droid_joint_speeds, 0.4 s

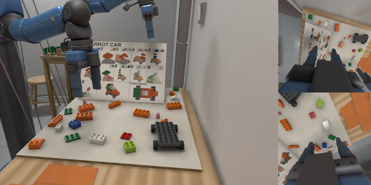R joints 26 2 104 -1 -100 -2, 427 -389 180, 8 -6 -100, -41 -91 2, 76. L joints -25 37 76 -2 -103 25, 621 -33 319, 18 -5 -98, -1 -100 5, 47. Torso joints 831. Base. Camera 612 -965 396, -4 93 -36, 100 5 1

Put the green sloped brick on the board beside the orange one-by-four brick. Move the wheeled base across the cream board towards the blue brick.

[-0.27, 0.39, -0.81, -0.15, 0.77, 1.83, 0.19, 0.26, -0.33, 0.38, -0.03, 0.86, -0.26, 0.50, 0.000, 0.000, 0.000, 0.000]
